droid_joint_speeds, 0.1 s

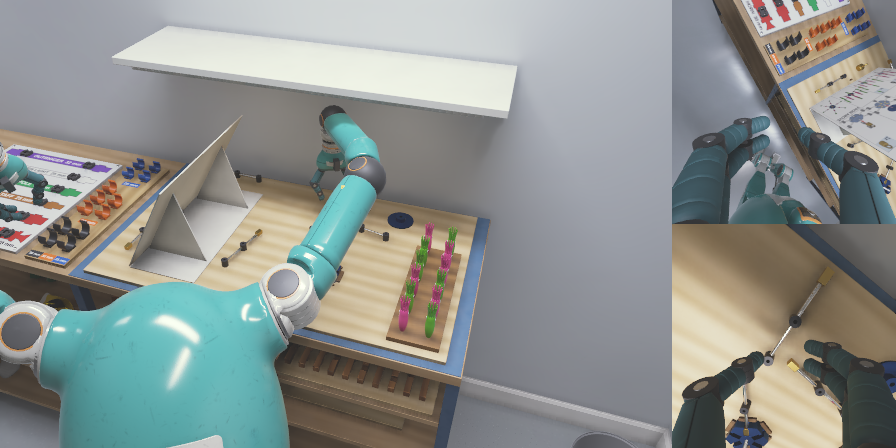R joints 131 73 -108 57 117 -88 91, 617 -420 87, -1 3 -100, 10 -99 -3, 43, tips 0 -31 146, 12 30 146, -12 29 147. L joints 157 97 -68 121 -59 111 5, 358 270 327, 41 0 -91, 46 -87 20, 30, tips 0 24 146, 12 -23 147, -12 -23 147. Torso joints 371. Base. Camera -671 -166 975, 78 -16 -60, -20 -98 0

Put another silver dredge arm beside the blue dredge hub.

[-0.06, -0.19, -0.02, -0.39, -0.03, 0.03, 1.19, 0.66, 0.000, 0.000, 0.000, 0.000, 0.000, 0.000, 0.000, 0.000, 0.000, 0.01, 0.00, 0.00, 0.00, 0.01, 0.00, 0.01, 0.76, 0.000, 0.000, 0.000, 0.000, 0.000, 0.000, 0.000, 0.000, 0.000, 0.000, 0.000, 0.000, 0.00]
